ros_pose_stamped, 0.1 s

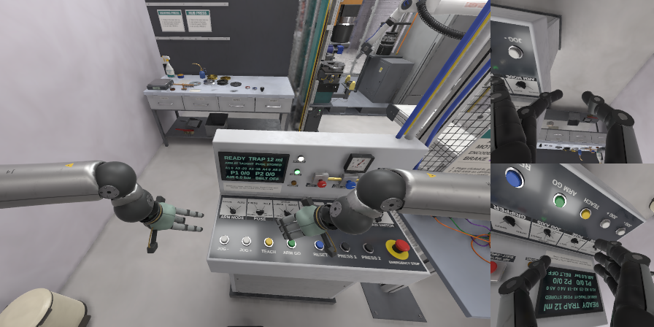R 437 -160 1115, 43 24 -87, -48 88 1, 69, tips 0 -44 145, 23 43 147, 0 43 147, -23 43 147. L 451 252 1081, 34 0 -94, 0 100 0, 30, tips 0 25 145, 23 -101 131, 0 -23 147, -23 -99 132. Base. Head 0 42. Camera 138 0 1639, 74 0 -67, 0 -100 0
right_pose: {position: {x: 0.4367, y: -0.1601, z: 1.1150}, orientation: {x: -0.239, y: 0.937, z: 0.068, w: 0.247}}
right_gripper: {position: 0.0692}
right_thumb: {thumb_x: 0.0000, thumb_y: -0.0437, thumb_z: 0.1451}
right_index: {index_x: 0.0230, index_y: 0.0428, index_z: 0.1466}
right_middle: {middle_x: 0.0000, middle_y: 0.0432, middle_z: 0.1468}
right_ring: {ring_x: -0.0230, ring_y: 0.0430, ring_z: 0.1467}
left_pose: {position: {x: 0.4510, y: 0.2517, z: 1.0806}, orientation: {x: -0.001, y: 0.985, z: 0.001, w: 0.170}}
left_gripper: {position: 0.0295}
left_thumb: {thumb_x: 0.0000, thumb_y: 0.0246, thumb_z: 0.1449}
left_index: {index_x: 0.0230, index_y: -0.1009, index_z: 0.1307}
left_middle: {middle_x: 0.0000, middle_y: -0.0227, middle_z: 0.1467}
left_ring: {ring_x: -0.0230, ring_y: -0.0994, ring_z: 0.1320}
base: {forward: 0.0000, left: 0.0000, turn_left: 0.000}
head: {pan: -0.002, tilt: 0.734}

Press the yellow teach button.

right_pose: {position: {x: 0.4317, y: -0.1683, z: 1.1292}, orientation: {x: -0.211, y: 0.947, z: 0.055, w: 0.234}}
right_gripper: {position: 0.0743}
right_thumb: {thumb_x: 0.0000, thumb_y: -0.0474, thumb_z: 0.1450}
right_index: {index_x: 0.0230, index_y: 0.0449, index_z: 0.1465}
right_middle: {middle_x: 0.0000, middle_y: 0.0452, middle_z: 0.1467}
right_ring: {ring_x: -0.0230, ring_y: 0.0448, ring_z: 0.1466}
left_pose: {position: {x: 0.4510, y: 0.2518, z: 1.0804}, orientation: {x: -0.001, y: 0.985, z: 0.000, w: 0.171}}
left_thumb: {thumb_x: 0.0000, thumb_y: 0.0245, thumb_z: 0.1449}
left_index: {index_x: 0.0230, index_y: -0.1034, index_z: 0.1291}
left_middle: {middle_x: 0.0000, middle_y: -0.0223, middle_z: 0.1461}
left_ring: {ring_x: -0.0230, ring_y: -0.1032, ring_z: 0.1283}
head: {pan: -0.002, tilt: 0.732}
